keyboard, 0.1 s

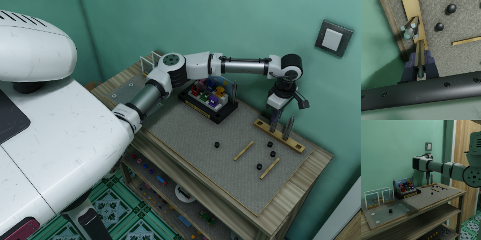R 311 844 747, 0 100 0, -70 0 -72, 16. Base. Camera 946, -3 75 66, 100 4 0

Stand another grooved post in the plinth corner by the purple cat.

> a1 r9 x15
